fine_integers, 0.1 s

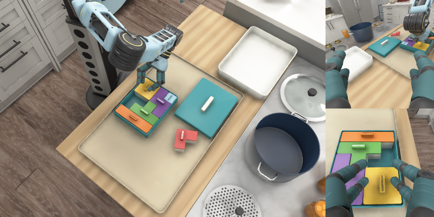R 312 -304 97, -24 -71 -67, -95 31 2, 40, tips 19 -28 131, 19 28 131, -19 28 131, -19 -29 131. L 395 100 250, 46 -85 -27, -89 -44 -15, 112, tips 19 66 131, 19 -66 131, -19 -66 131, -19 66 131. Base. Camera 556 -869 1065, -13 44 -89, 95 32 2
31180,-30398,9712,14048,-19223,6120,4040,1856,-2812,13079,1857,2848,13115,-1857,2793,13125,-1857,-2901,13102,39505,9968,24979,17542,-12406,14682,11170,1855,6611,13103,1857,-6615,13100,-1857,-6615,13100,-1857,6615,13100,0,0,0

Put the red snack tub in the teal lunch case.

34581,-33085,11977,14917,-18698,6501,4075,1856,-2819,13075,1857,2807,13053,-1857,2830,13131,-1857,-2885,13106,39518,9970,24974,17558,-12412,14669,11170,1855,6612,13103,1857,-6616,13100,-1857,-6616,13100,-1857,6616,13100,0,8,0
